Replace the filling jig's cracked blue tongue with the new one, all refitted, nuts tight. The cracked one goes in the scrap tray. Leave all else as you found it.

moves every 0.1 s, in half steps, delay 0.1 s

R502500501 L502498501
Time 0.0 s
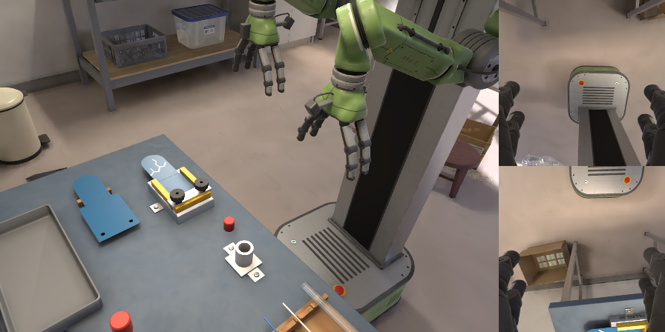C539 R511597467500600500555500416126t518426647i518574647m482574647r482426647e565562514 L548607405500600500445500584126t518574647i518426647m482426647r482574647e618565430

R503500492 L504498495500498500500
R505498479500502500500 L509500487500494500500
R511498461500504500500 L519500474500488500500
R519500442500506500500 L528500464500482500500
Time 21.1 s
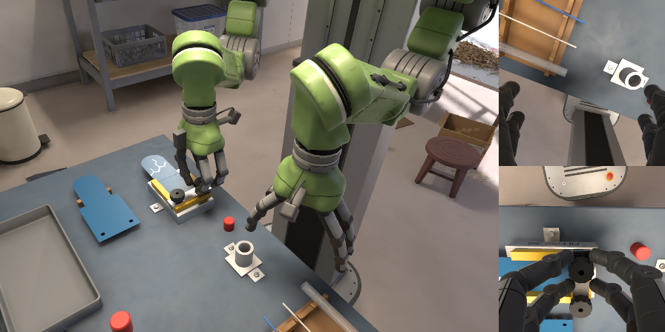C539 R483621394500600500558500418016t519484647i518516647m482516646r482484647e498585464 L525607347500600500412500548126t518574647i518426647m482426647r482574647e575566402

R502500501498622499500
R502498501498622499500
R500498503500622500500
R500500503500622500500
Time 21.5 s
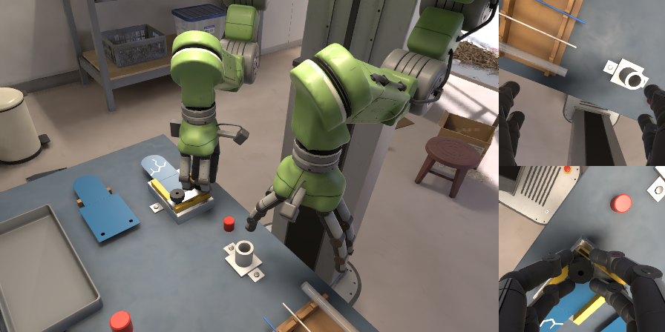C539 R483621393500600500462500408016t519484647i518516647m482516646r482484647e498586464 L525607347500600500412500548126t518574647i518426647m482426647r482574647e575566402

R502500501498622499500
R502500501498614499500
R500500503500574500500
hold
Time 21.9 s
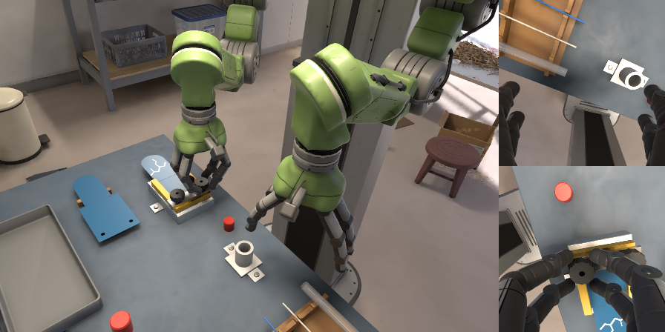C539 R483621394500600500406500466016t519484647i518516647m482516646r482484647e498587464 L525607348500600500412500548126t518574647i518426647m482426647r482574647e575566402

hold
hold
Rt500505500i500494500m500496501r500505500
R500498500
R500498500500498500500t500505500i500493499m500495500r500505500
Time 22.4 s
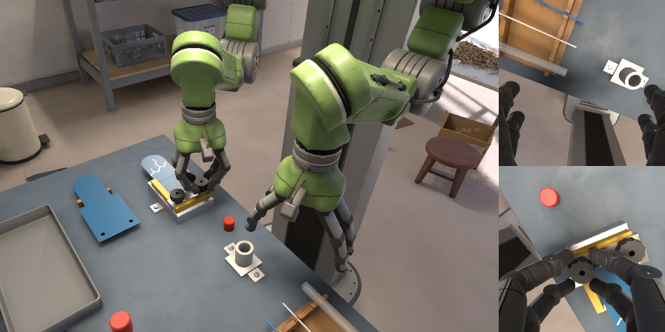C539 R483621394500600500405500470013t519485647i518515647m482515647r482485647e498587464 L525607348500600500412500548126t518574647i518426647m482426647r482574647e575566402

Rt500505500i500493500m500494500r500506500
R502500501500498500500t500505500i500494500m500494500r500506500
R502500501500488500500t500505500i500499500m500499500r500501500
R500500503500448500500t500503498i500494497m500494497r500506497
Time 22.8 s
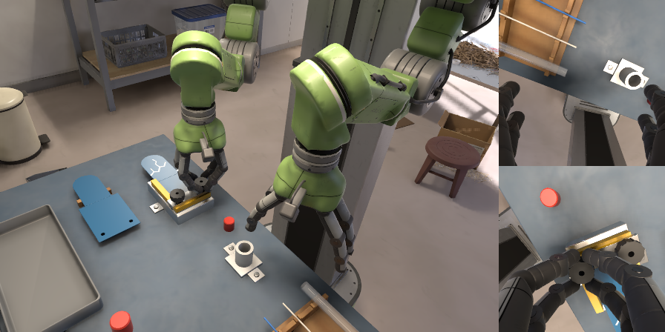C539 R483621393500600500405500469000t519492647i518508648m482510648r482490648e498587463 L525607348500600500412500548126t518574647i518426647m482426647r482574647e575566402

R500500503500406500500t500507496i500486493m500486493r500514493
R502498501500384500500t500511493i500479489m500480490r500521489
R502498501500378500500t499511494i500480489m500481490
R502498501500378500500t499511494r500518491
